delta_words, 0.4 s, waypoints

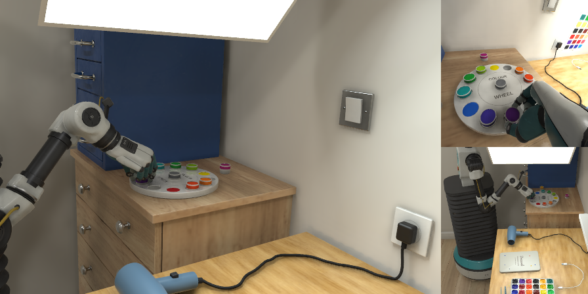R -186 343 1058, 4 87 48, 100 0 -9, 16, tips 14 26 124, 15 67 125, 7 45 62, -10 43 56, -22 42 51. Base. Camera 377, 1 23 97, 100 -5 0

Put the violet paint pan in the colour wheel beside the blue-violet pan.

R right 0 open 5t500496500i500503500m500499501r500500500l501499501 B500500500
